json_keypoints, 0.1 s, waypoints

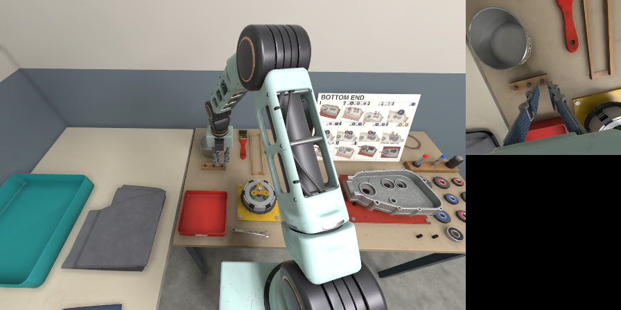R 526 196 64, 1 0 -100, 0 -100 0, 23. Base. Camera -3 137 753, 63 1 -77, 2 -100 0
{"arm": {"points": [525.1, 195.3, 183.7, 525.7, 217.2, 63.8, 525.8, 174.3, 63.6]}, "base": [0.0, 0.0, 0.000]}

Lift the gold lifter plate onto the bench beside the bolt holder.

{"arm": {"points": [490.5, 159.6, 253.8, 491.0, 181.4, 133.9, 490.7, 138.5, 133.8]}, "base": [-0.1, 0.1, 0.000]}
